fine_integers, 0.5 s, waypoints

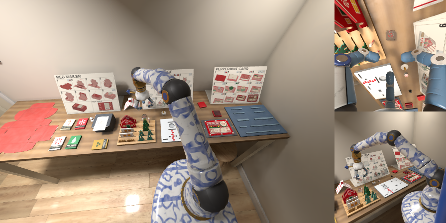R 588 252 136, 1 1 -100, 68 -73 0, 46, tips 0 -31 132, 27 15 133, -27 15 133. Base. Head -5 49. Camera 17 144 727, 65 -6 -76, -9 -100 0
58760,25242,13568,-29176,-11547,-208,4602,0,-3106,13220,2677,1537,13265,-2706,1533,13283,0,0,0,-864,8578

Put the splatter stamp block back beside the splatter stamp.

58682,24999,13774,-29192,-11541,-113,4618,0,-3099,13220,2680,1498,13252,-2735,1555,13272,2,0,0,-860,8577
